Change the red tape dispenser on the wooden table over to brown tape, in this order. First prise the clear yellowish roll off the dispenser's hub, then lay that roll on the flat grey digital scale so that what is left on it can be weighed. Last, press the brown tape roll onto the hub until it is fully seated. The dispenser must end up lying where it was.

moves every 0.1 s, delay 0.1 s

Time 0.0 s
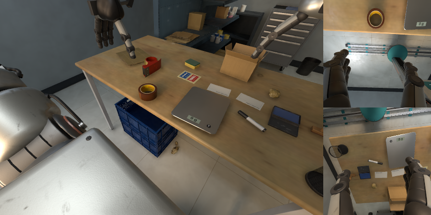C545 R577537328500600500424500565126t500425645i523574647m500574647r477574647e595496248 L460546366500600500576500435126t500576645i523426647m500426647r477426647e391499321

hold
B500502499
B500508497
B499516494
B499524491
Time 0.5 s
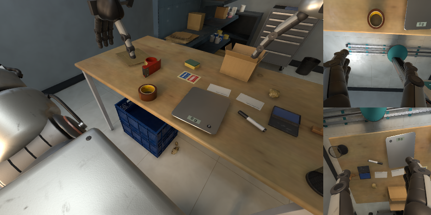C545 R577537328500600500424500565126t500425645i523574647m500574647r477574647e595496248 L459545366500600500576500435126t500576645i523426647m500426647r477426647e390499320

B499531488
B498538485
B498544482
B497550480
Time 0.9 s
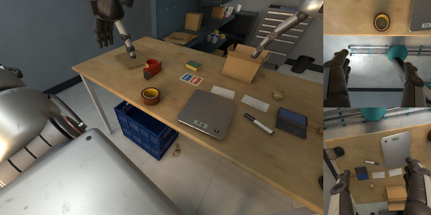C545 R577537328500600500424500565126t500425645i523574647m500574647r477574647e597496248 L460546366500600500576500435126t500576645i523426647m500426647r477426647e392499319

B495555478
B494559476
B493562475
B491565474
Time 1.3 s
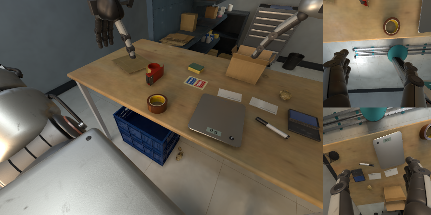C545 R577537328500600500424500565126t500425645i523574647m500574647r477574647e595496248 L460546366500600500576500435126t500576645i523426647m500426647r477426647e391498321

B489566473
B488567472
B487567472
B485565472
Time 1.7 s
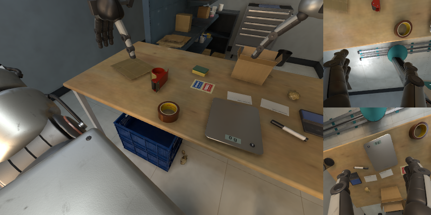C545 R577537328500600500424500565126t500425645i523574647m500574647r477574647e598496248 L460546366500600500576500435126t500576645i523426647m500426647r477426647e393498318

B485563473
B484560474
B483556475
B484552477
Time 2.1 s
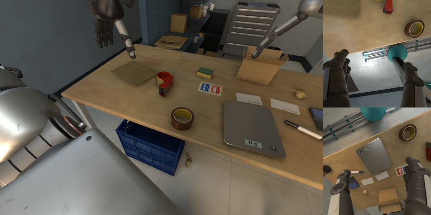C545 R577537328500600500424500565126t500425645i523574647m500574647r477574647e598496248 L460546366500600500576500435126t500576645i523426647m500426647r477426647e393498318

B484547479
B485542481
B487536484
B488530487
